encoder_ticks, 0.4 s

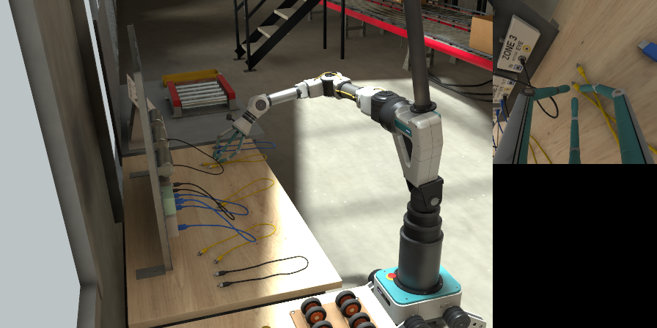R joints 100 85 -97 87 -74 36 -21, 704 -495 42, 72 18 -67, -65 -16 -74, 23, tips 0 -18 199, 15 9 199, -16 9 199. Torso joints 211. Base. Camera 1006 1560 986, -18 -88 -43, -97 23 -7
3181,3016,948,3033,1203,2460,1810,23,0,-18,199,15,9,199,-16,9,199,211,0,0,2048

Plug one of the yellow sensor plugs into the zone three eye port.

3165,2969,921,2996,1198,2410,1824,24,0,-18,199,15,9,199,-16,9,200,211,0,0,2048
